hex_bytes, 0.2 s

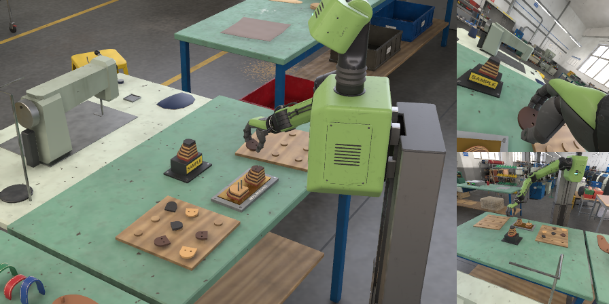R 78 1163 2107, -18 95 24, -54 -30 79, 43, tips 15 14 124, 24 71 126, 7 74 125, -10 43 56. Base. Camera 1283, 0 49 87, 100 1 0

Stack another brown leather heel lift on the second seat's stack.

88384581A7C27A5B1FB33800800800800800800800800800800800800800800800
